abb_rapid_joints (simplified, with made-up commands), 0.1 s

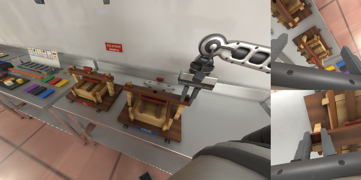R joints 92 94 -84 130 -74 98 -98, 266 -343 195, -13 12 -98, 71 71 0, 21. L joints 152 -14 -136 42 -10 108 -139, 402 -38 504, 0 0 -100, 0 100 0, 110. Torso joints 409. Base. Head -25 42. Camera 116 -36 489, 67 -32 -67, -42 -91 0
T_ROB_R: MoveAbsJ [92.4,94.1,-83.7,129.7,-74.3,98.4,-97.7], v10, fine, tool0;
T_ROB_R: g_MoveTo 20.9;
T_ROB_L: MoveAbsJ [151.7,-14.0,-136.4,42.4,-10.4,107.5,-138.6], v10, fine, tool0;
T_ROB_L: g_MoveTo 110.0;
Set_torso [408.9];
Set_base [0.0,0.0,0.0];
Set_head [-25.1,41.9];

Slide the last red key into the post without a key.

T_ROB_R: g_MoveTo 35.8;
